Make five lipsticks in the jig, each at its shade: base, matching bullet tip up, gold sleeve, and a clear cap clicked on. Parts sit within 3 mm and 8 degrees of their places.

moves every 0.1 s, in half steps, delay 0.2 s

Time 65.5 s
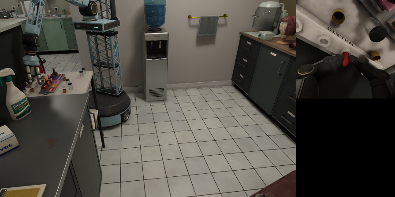C530 R288645574482595474569493428006t500484675i530615665m500513677r470620661e319492667

R546466472r500492505
R568468456500500502500t500527486i500497502m500459474r500492505
R582474449r500492505
R590480446i500498501r500492505
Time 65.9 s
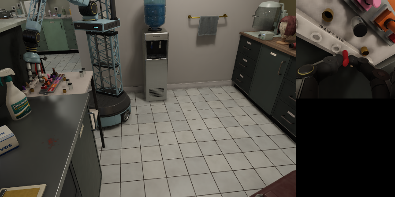C530 R297637569482595474569493428005t500484674i530610669m500513677r470609668e325489667

R588488446r500492504
R576494453i500498501r500492504
R561498462498500502500i500496502r500493504
R540504476
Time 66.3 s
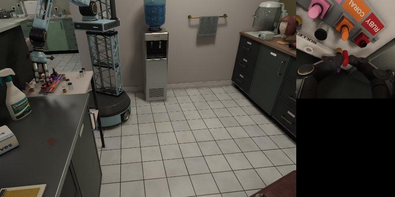C530 R313634559482595475569494428005t500484674i530608670m500513677r470601673e335491663

R523508484i500495502r500497502
R509506493i500495502
Ri500495503
Ri500494503
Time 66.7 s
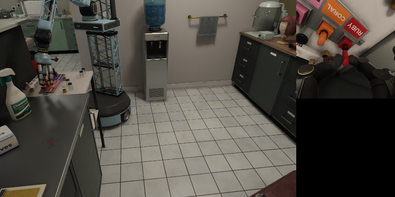C530 R321635554480595474569494427005t500484674i530602673m500513677r470595676e341495660

hold
R498500500500500498500
R496504500501498494500
R494506499501494492500
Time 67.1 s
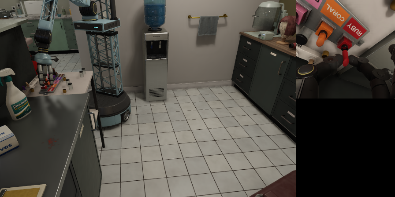C530 R321635554481595474569494427005t500484674i530596676m500513677r470595676e342495660

R494510499501496494500
R500510500
R502508500
R500506500
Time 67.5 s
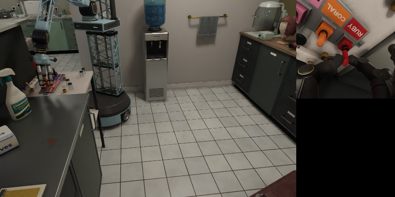C530 R320637554485596475570492429005t500484674i530596676m500513677r470595676e336496660

R498504500
R500506500
R502510500
R500516502
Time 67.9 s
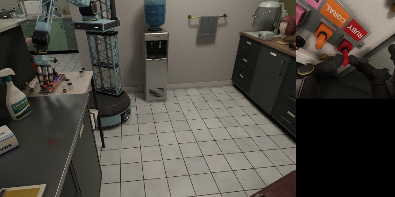C530 R320638554485596474570492429005t500484674i530596676m500513677r470595676e336497660

R500520502
R500522502
R500524500
R500528502
